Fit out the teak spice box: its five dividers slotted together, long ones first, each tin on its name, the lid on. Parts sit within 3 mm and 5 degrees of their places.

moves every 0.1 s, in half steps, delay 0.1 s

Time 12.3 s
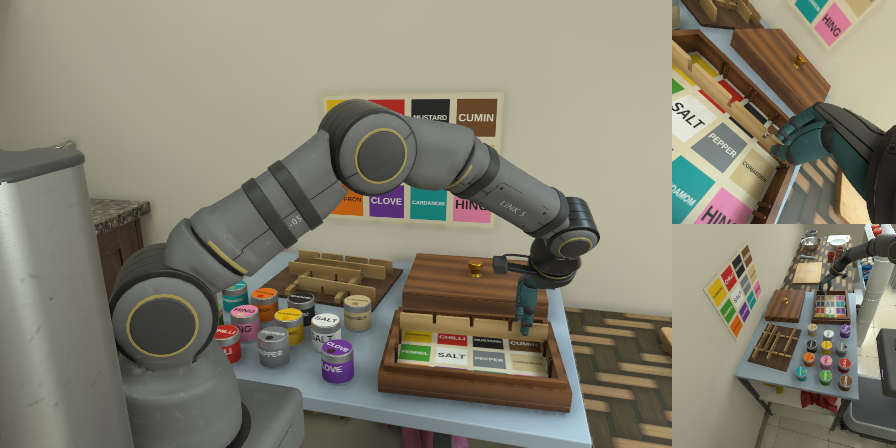C518 R567608440491599494520508598000t513532604i518545604m504545602e502527392

R501522498
R500520500
R500516500
R500512500
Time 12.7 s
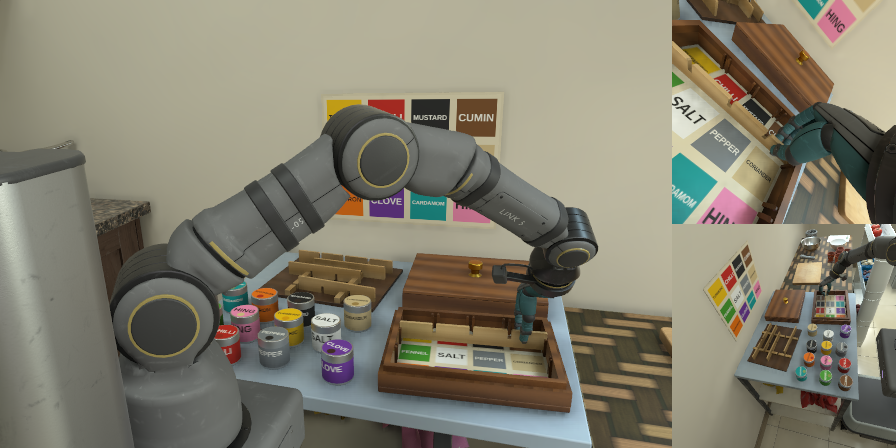C518 R567611440491599494520508598000t513532604i518545604m504545602e503528393

R500508500
hold
hold
hold
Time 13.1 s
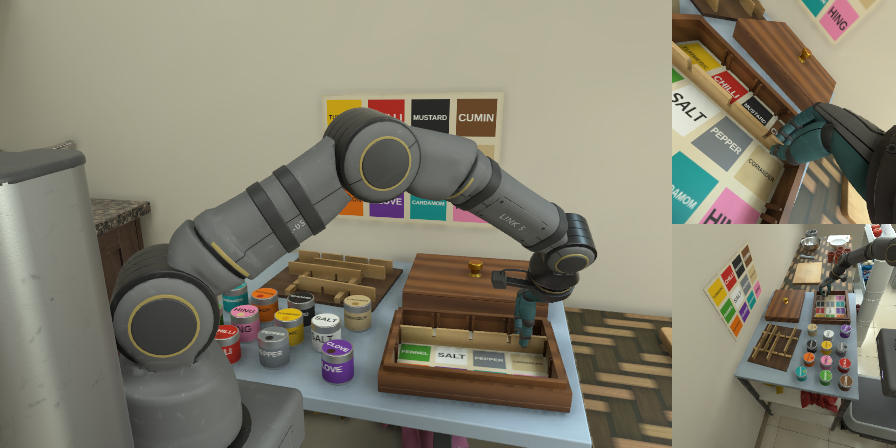C518 R567613440491599494520508598000t513532604i518545604m504545602e503529393

Rt500511496i500495498m500496498
R502502501t500504499i500498499m500499499
Rt500499500i500501500m500501500
Rt500499500i500501500m500501500
Rt500498500i500502500m500502500
R500496500t500498500i500502500m500502500
R500474500i500502500m500502500
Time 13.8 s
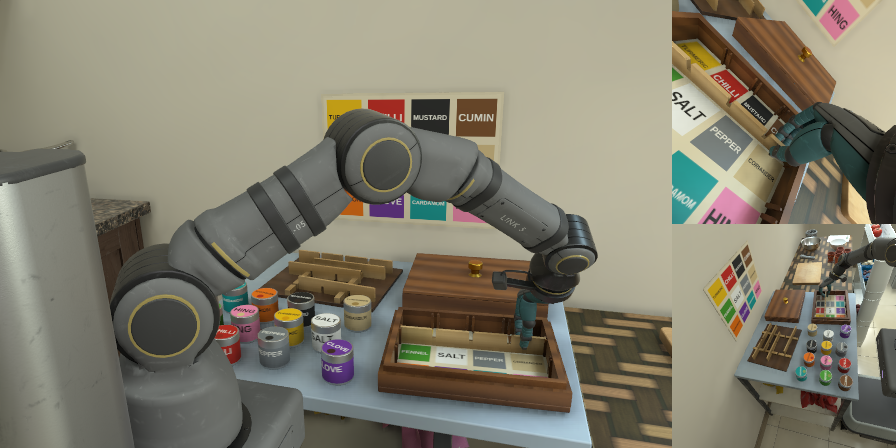C518 R567613439491599494520508598004t513530605i518547604m504547602e504529393

R498450501t500497500m500502501
R498434501t500497500i500502501m500502502
R497432505i500503501m500503502
R484444529502502501500m500503502
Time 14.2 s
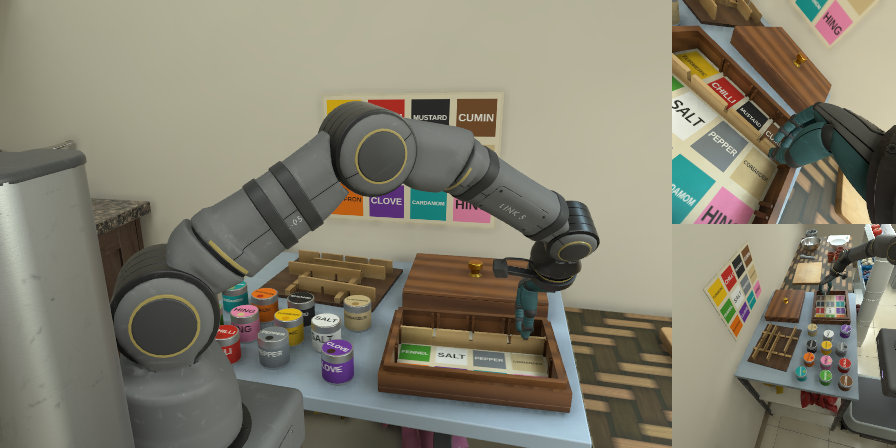C518 R567607440491599494520508598009t513528605i518549604m504549603e502526393

R466458557502504499500
R450474590503506497500
R439486608503506497500i500501500
R432496617503506497500m500501500
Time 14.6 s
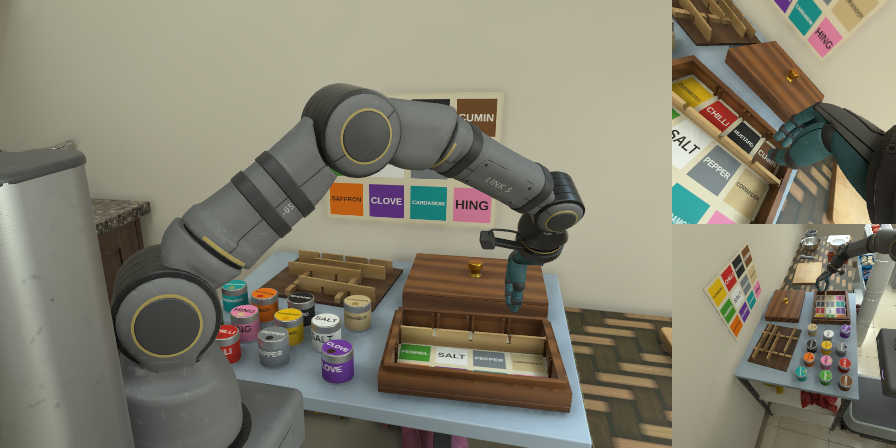C518 R563600447491599495522507597013t513526605i518552605m504552605e497522395

R432498619503508497500
R432500619503508495500
R431498621505508495500
R429500620505508495500
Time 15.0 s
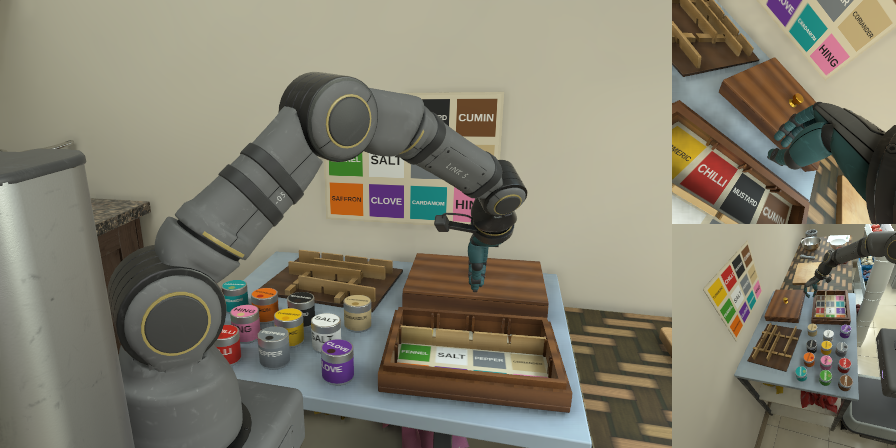C518 R552599466493600497526505596013t513526605i518552605m504553605e492519402

R431500621505508495500
R431500621503508495500
R432500619503508495500
R432498619503508495500
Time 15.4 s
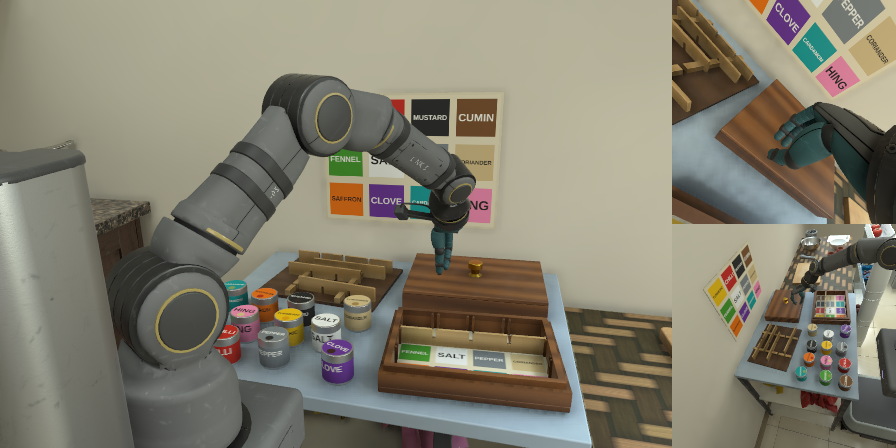C518 R541599486496600499531502595014t513526605i518552605m504553605e486520411

R432500619505508495500
R432504619505508495500
R432512619505508495500
R433524615505506495500
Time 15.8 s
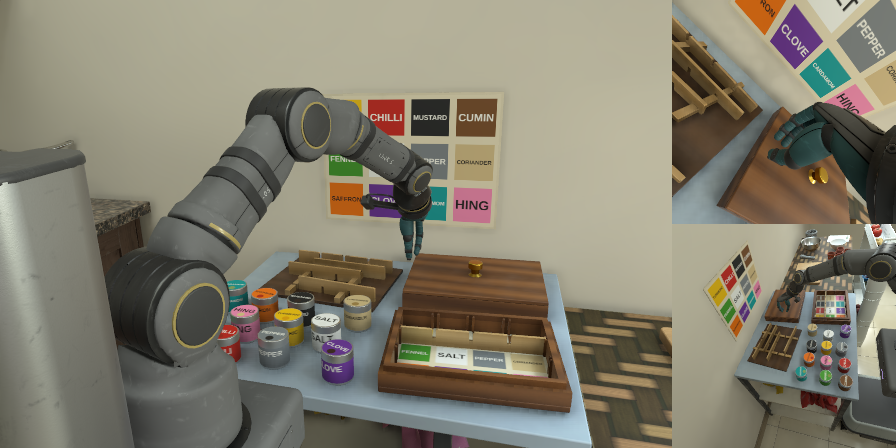C518 R528599508499600502536499593014t513526605i518552605m504553605e478527424

R437534608505506495500
R448540590503506495500
R461538569503506497500
R477526541
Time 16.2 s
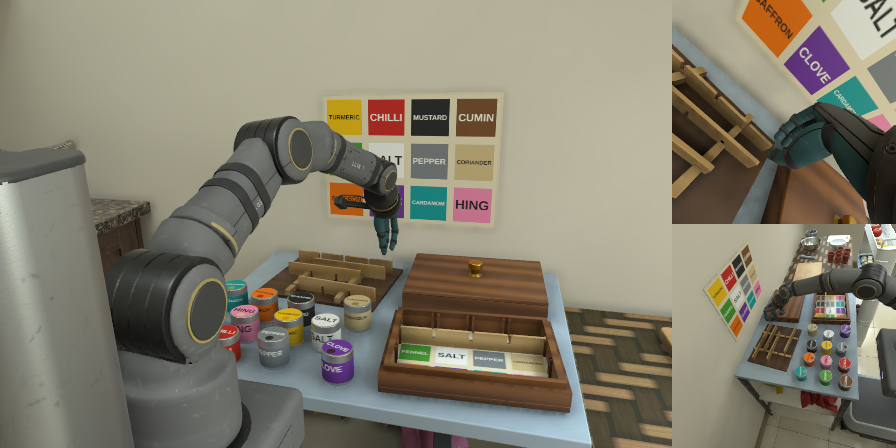C518 R519604524501600504539496592014t513526605i518552605m504553605e473536432

hold
R497504505
hold
hold
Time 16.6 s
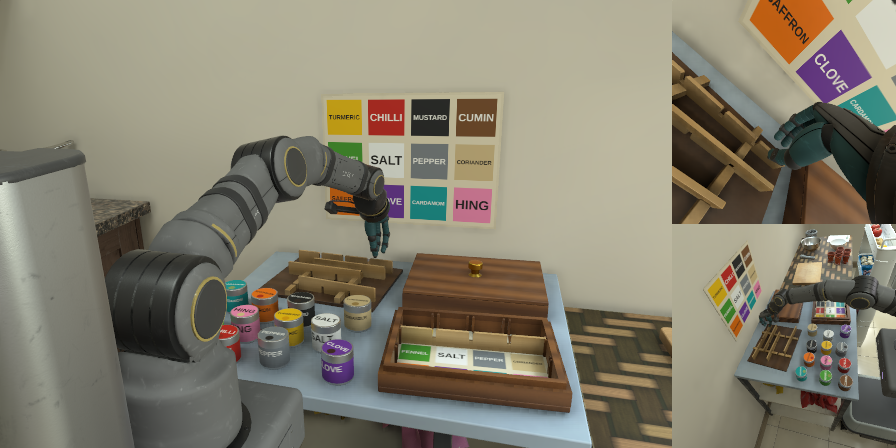C518 R516607530502600505540495591014t513526605i518552605m504553605e471542436

hold
hold
R502500499
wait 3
R499518498
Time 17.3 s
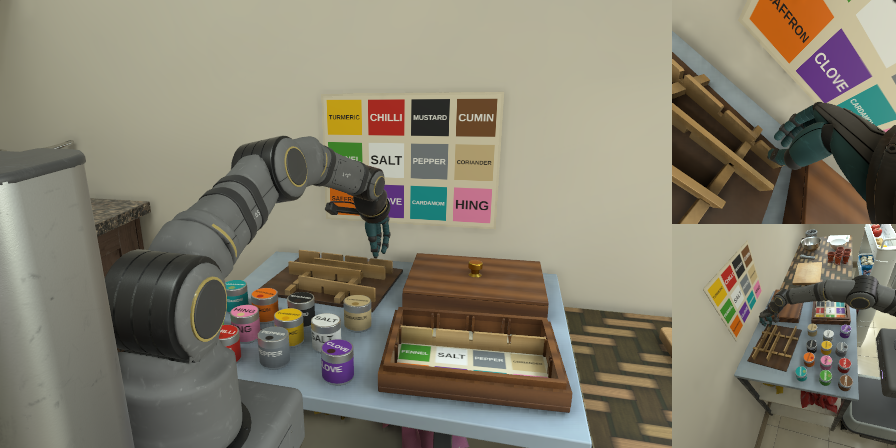C518 R517608529502600505540495591014t513526605i518552605m504553605e472542436

R498536499501498498500
R498542499
R500532500
hold
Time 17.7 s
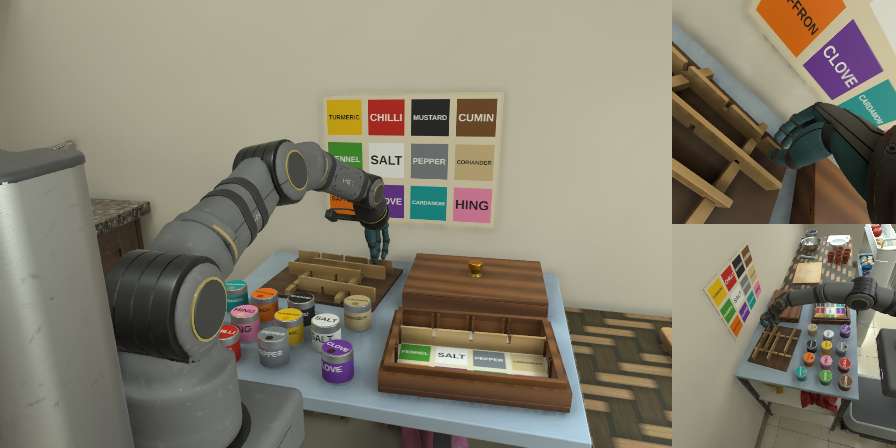C518 R516613529502600505539495592014t513526605i518552605m504553605e472544436

hold
hold
R500500500
hold
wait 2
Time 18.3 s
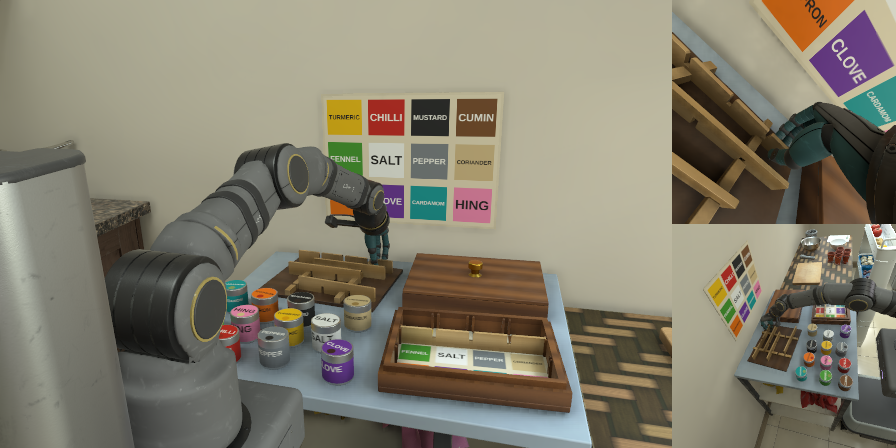C518 R516614529502600505539495592014t513526605i518552605m504553605e472544436

Rt500505500i500497500m500496500
Rt500507499i500496499m500494498
Rt500507499i500495499m500494498
Rt501508499i500495499m500494498
Rt501508498i500496499m500494498
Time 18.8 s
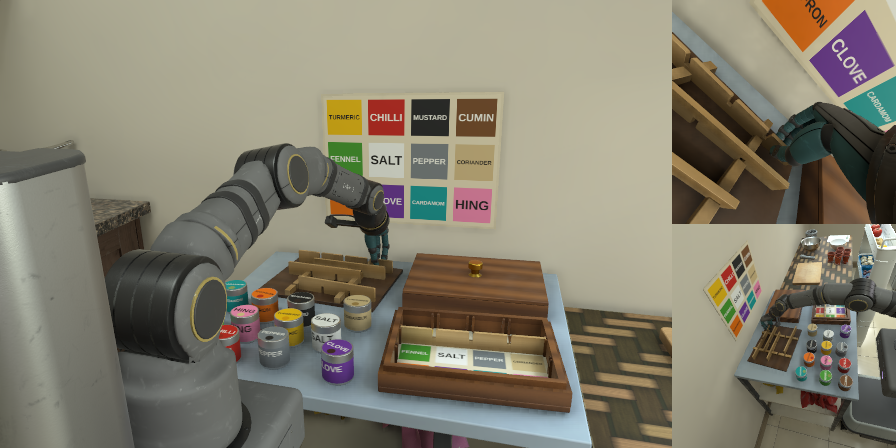C518 R516614529502600505539495592003t513532604i518548604m504548604e472544436

Rt501509498i499495499m500494497
Rt501511496m500493496
Rt501512495i499495498
Rt501513495i499493497
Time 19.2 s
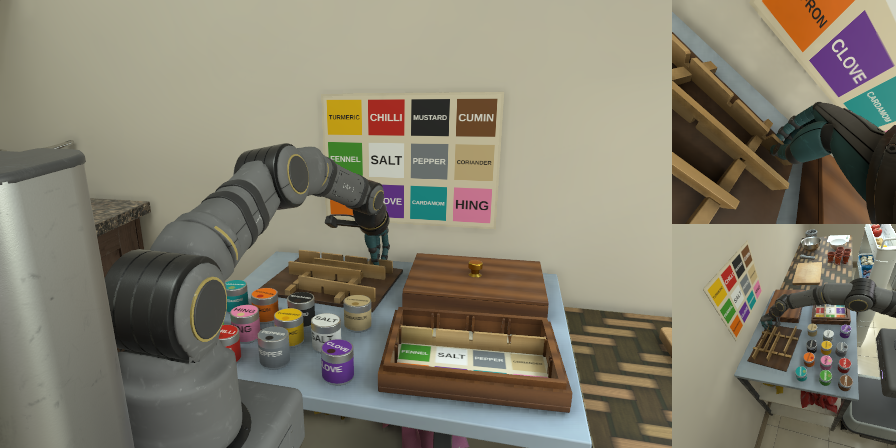C518 R516614529502600505539495592001t513533604i518546604m503546603e472544436

Rt501513495
Ri500493497
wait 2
R501482498
R501462498
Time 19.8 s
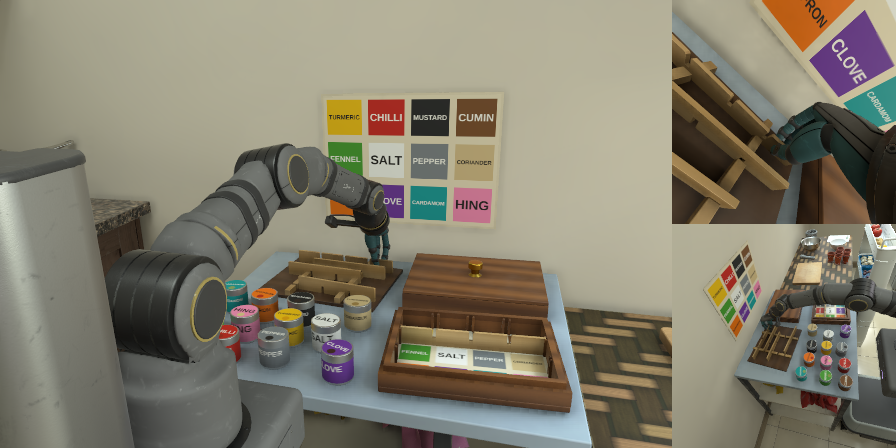C518 R516614529502600505539495592000t513533604i518546604m503546603e472544436

R500436500
R502418499
R507404487499498502500
R514400471499496502500
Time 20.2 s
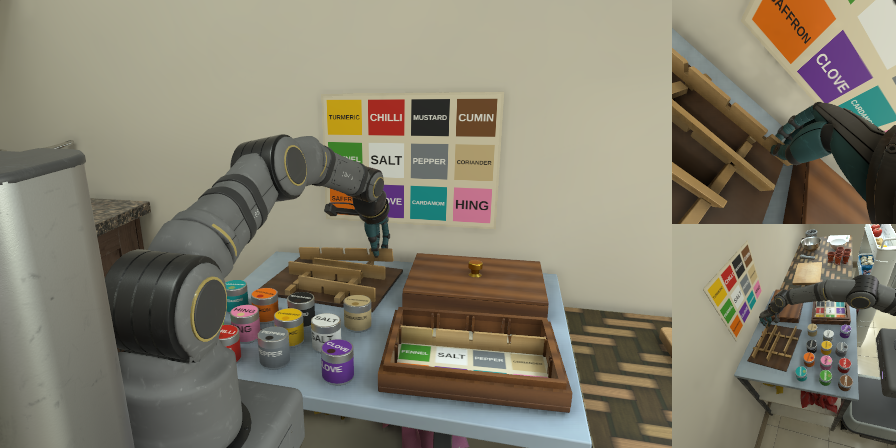C518 R516604529502600505539494592000t513533604i518546604m503545603e471538435

R531420436499494504500
R543446406497494503500
R554472382497492505500
R556488372497492505500e528428425
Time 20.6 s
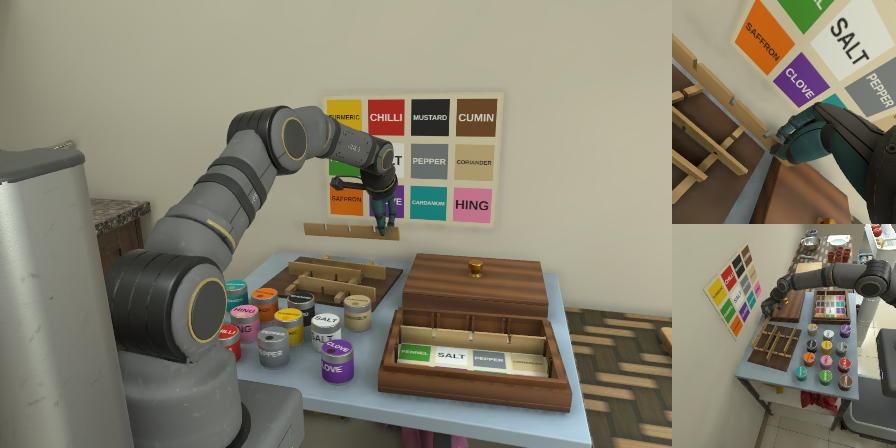C518 R521592519501600504537495593000t513533604i518546604m503545602e474525425

R559496369497492505500
R560500367497492505500
R561500367497492505500
R560500367498492506500
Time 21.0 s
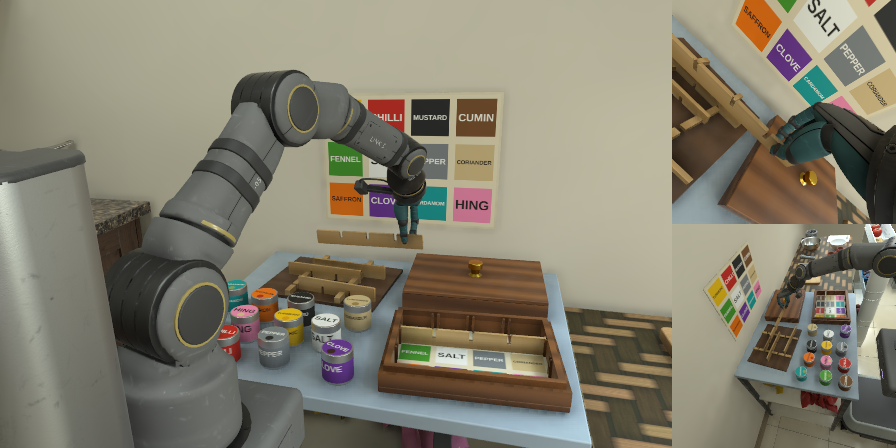C518 R529591500499600503533497594000t513533604i518546604m503545602e478518416

R561500369498492506500
R561500369498492506500
R561500369497492505500
R559500369497492505500
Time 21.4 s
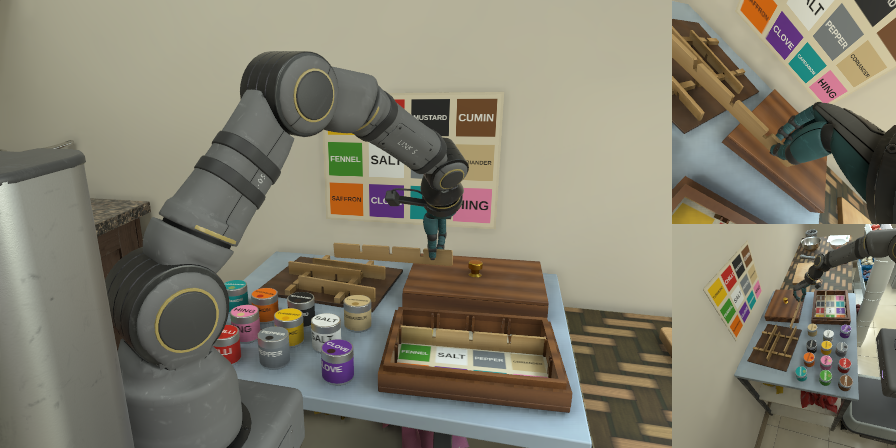C518 R540591475495600502528499596000t513533604i518546604m503545602e484512402

R559500369497492503500
R559500369499492504500
R559504369497492505500
R559510371497492505500
